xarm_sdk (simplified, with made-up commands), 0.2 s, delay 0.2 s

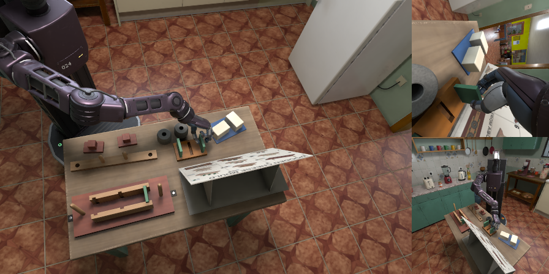R 639 106 66, 47 -35 -81, 59 80 0, 21, tips 13 22 105, 20 56 106, 6 54 105, -8 34 56, -18 33 50. Base. Camera 850 -314 986, -20 42 -88, 79 60 11
arm.set_servo_cartesian([639.5, 105.9, 65.7, -179.8, 36.0, 143.6])
arm.set_gripper_position(217)
arm.move_thumb(12.6, 21.8, 104.7)
arm.move_index(19.8, 55.6, 105.6)
arm.move_middle(5.8, 54.5, 105.4)
arm.move_ring(-8.1, 33.5, 55.8)
arm.move_little(-18.1, 32.7, 50.4)
base.move(0.0, 0.0, 0.0)

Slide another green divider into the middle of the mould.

arm.set_servo_cartesian([639.2, 106.3, 58.1, -179.9, 36.1, 143.5])
arm.set_gripper_position(119)
arm.move_thumb(12.6, 26.5, 104.6)
arm.move_index(19.8, 52.1, 105.3)
arm.move_middle(4.7, 52.9, 105.5)
arm.move_ring(-8.1, 33.5, 54.8)
arm.move_little(-18.1, 32.7, 49.4)
base.move(0.1, -0.1, 0.0)
